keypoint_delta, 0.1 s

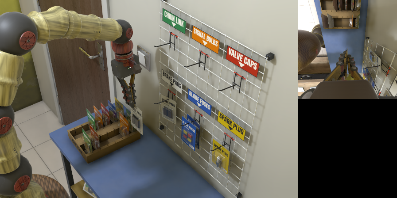R -74 926 1114, 10 99 -13, 80 0 60, 0. Base. Camera 1249, -1 64 77, 100 1 0

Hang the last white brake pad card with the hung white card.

R533495499507499501499499495 B500500500
